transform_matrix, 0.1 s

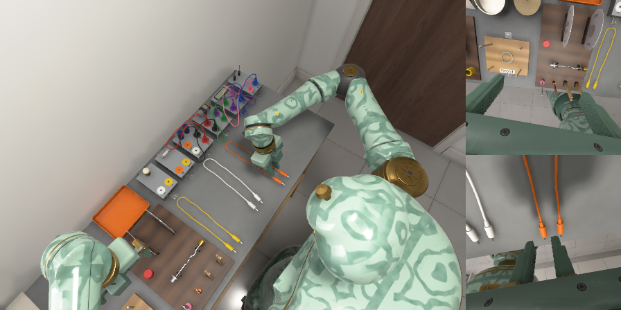R 381 -175 71, -37 -6 -93, 15 -99 1, 24. L 416 329 314, 0 0 -100, 0 -100 0, 110. Base. Camera 215 219 974, 30 -34 -89, -74 -67 0
right matrix: 0.916 0.148 -0.372 0.381 0.134 -0.989 -0.062 -0.175 -0.377 0.006 -0.926 0.071; gripper: 0.024
left matrix: 1.000 0.002 0.001 0.416 0.002 -1.000 0.000 0.329 0.001 0.000 -1.000 0.314; gripper: 0.110
base: 0.000 0.000 0.000

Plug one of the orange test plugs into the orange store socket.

right matrix: 0.867 0.122 -0.484 0.369 0.104 -0.992 -0.065 -0.173 -0.488 0.006 -0.873 0.058
